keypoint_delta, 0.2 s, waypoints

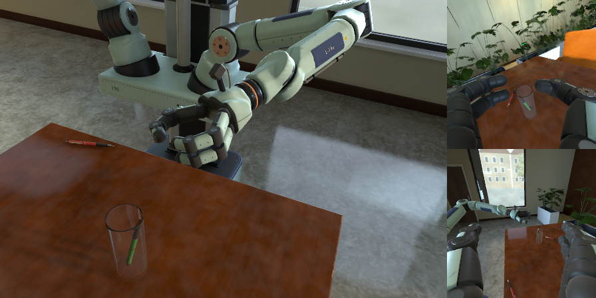R -450 193 801, 83 9 -55, -55 9 -83, 152, tips 0 -92 177, 15 90 178, -15 90 178. L -77 348 474, -75 21 -63, -61 17 77, 47, tips 0 35 159, 15 -34 160, -15 -34 160. Camera 604, 4 59 80, 100 -6 0

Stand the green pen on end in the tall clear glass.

done
